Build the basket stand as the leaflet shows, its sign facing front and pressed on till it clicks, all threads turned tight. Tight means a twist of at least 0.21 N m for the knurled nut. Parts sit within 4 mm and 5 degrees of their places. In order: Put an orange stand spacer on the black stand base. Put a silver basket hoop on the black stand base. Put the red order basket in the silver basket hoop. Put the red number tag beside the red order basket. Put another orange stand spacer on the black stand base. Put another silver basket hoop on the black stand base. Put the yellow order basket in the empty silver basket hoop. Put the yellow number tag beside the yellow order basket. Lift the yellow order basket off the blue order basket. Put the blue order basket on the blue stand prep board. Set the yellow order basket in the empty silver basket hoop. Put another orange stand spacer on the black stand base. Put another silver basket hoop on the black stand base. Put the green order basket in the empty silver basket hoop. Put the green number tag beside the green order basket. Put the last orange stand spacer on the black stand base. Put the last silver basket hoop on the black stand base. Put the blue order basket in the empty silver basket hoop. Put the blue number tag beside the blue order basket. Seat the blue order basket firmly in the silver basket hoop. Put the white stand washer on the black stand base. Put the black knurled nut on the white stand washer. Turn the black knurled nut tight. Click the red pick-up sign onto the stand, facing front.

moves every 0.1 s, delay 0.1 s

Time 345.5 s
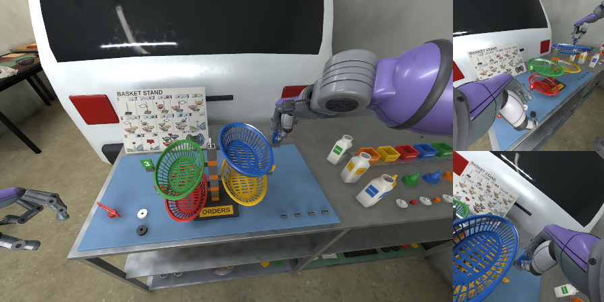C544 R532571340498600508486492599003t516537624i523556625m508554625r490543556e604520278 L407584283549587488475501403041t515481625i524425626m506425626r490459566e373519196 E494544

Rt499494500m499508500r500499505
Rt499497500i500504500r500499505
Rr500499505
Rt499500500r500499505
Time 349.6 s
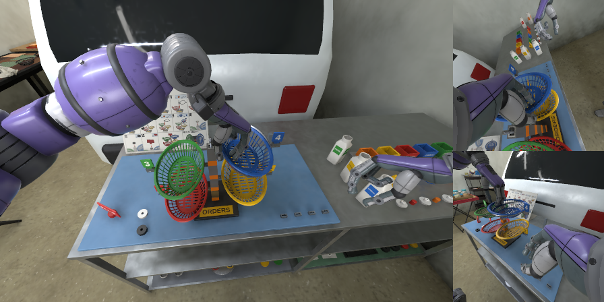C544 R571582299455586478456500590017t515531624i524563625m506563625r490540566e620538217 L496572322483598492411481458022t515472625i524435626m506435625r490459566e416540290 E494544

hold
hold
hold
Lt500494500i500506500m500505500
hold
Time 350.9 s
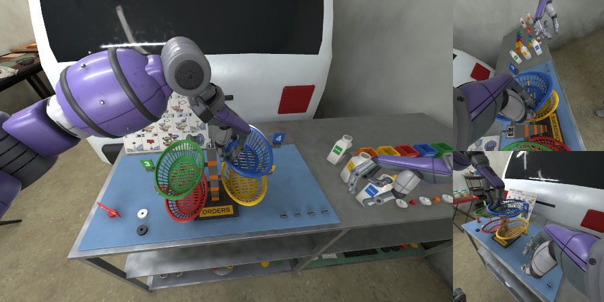C544 R571582299455586478457500590017t515531624i524563625m506563625r490540566e620538217 L496573322483598492411481458005t515463625i524444626m506444625r490459565e416541290 E494544

L498500500500500498500m499511495r500500497
L496498500502500496500r500500497
L494496500504500493500
L493495500506500488500t503478491r500500497
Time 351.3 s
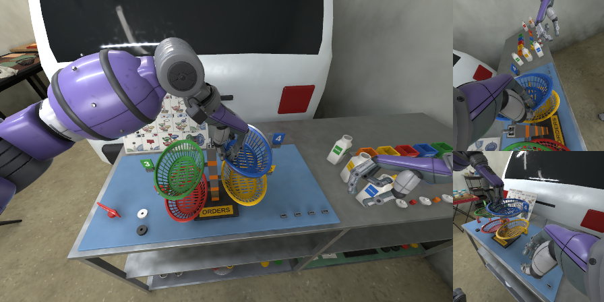C544 R570582299455586478457500590017t515531624i524563625m506563625r490540566e620538217 L495572322488599494410487457002t515461624i523445626m506444625r490459561e414542289 E494544

L493495500506500486500e475511484
L494495499507500485500t503481492i498512495r500499497
L495495499507500485500
L496495499507500485500
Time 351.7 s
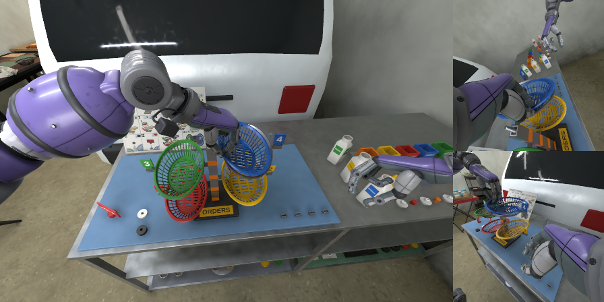C544 R571582299455586478457500590017t515531624i524563625m506563625r490540566e620538216 L494570322510599504410511457000t514458623i523445626m506444625r490459558e404546282 E494544

L497496499507500485500t503483493i498512495r500499498
R500500500 L497496498507500484500
L497495498507500484500m500512494
L497495499507500485500
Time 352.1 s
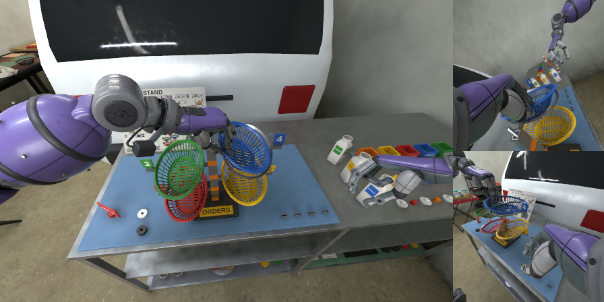C544 R571582299455586478457500590017t515531624i524563625m506563625r490540566e620538216 L493568321530595513415532459000t515457623i523445626m506444625r490458556e396554273 E494544

L498496499507500485500
L499495499508500485500
L499495500507500487500
L500497500504500490500
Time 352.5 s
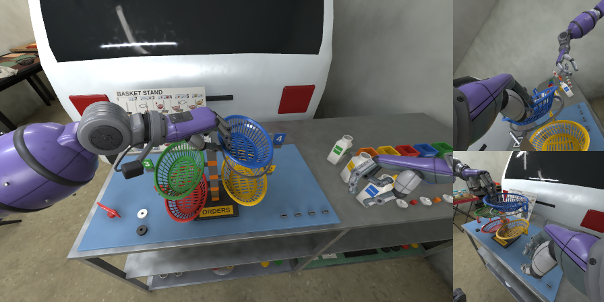C544 R571582299455586478457500590017t515531624i524563625m506563625r490540566e620538216 L493565321552582525426558465000t515457623i523445626m507444625r490458556e391560264 E494544

L500498500502499494500
L500499500501500497500
hold
Lt503485494m498512493r500499500
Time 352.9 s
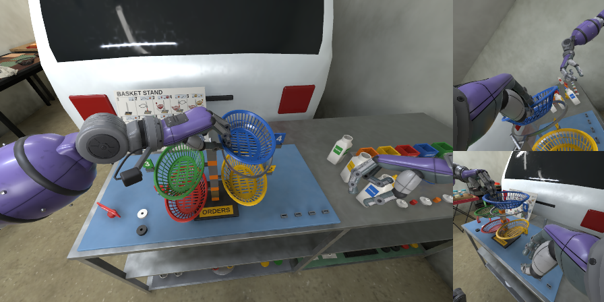C544 R571582299455586478457500590017t515531624i524563625m506563625r490540566e620538217 L493564322558576527431564467000t515457623i523445626m507444625r490458556e390563261 E494544

hold
L500504500499499500500
L501509500497498499500
L501514500496499499500
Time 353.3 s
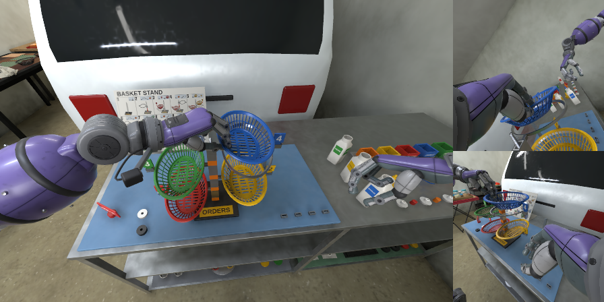C544 R571582299455586478457500590017t515531624i524563625m506563625r490540566e620538217 L493565322558577527432564466000t515457623i523445626m504445625r490457556e390563261 E494544

L501516501497500501500
L502514501496500504500
L503509502494501507500
L504504503492501511500
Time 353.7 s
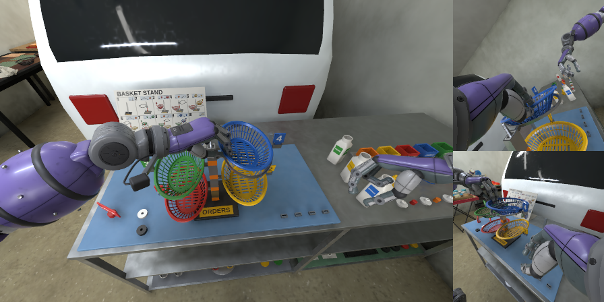C544 R571582299455587478456500590017t515531624i524563625m506563625r490540566e620538217 L494571322556580522430559461000t515457623i523445626m504445625r490457556e391565261 E494544

L505501503490502514500e510482524
L505500503489502515500e512479526
L505502503490501516500
L505504502491501517500
